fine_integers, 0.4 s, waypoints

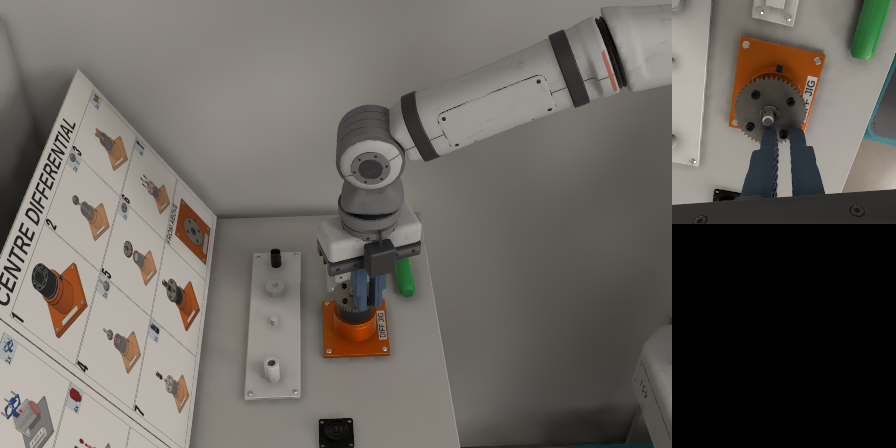R 567 -16 78, 1 0 -100, -95 -32 -1, 9. Base. Camera 595 675 794, 1 -76 -65, -100 0 -2
56654,-1582,7841,-25509,18254,-45,914,0,0,0

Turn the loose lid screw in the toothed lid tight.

56197,-2025,7824,-31125,4296,-37,957,6,0,0
